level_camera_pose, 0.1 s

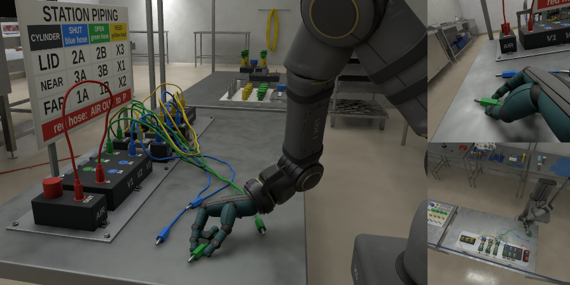R -17 353 526, -40 58 -71, -86 4 51, 5, tips 13 27 105, 14 52 107, 6 36 62. Base. Camera 357, 0 31 95, 100 0 0
R496588381460558429414504551005t500500500i500500500m500500500 B500500500

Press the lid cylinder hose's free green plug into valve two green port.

R496589381461558429414505551000t502522491i503477489m500500497
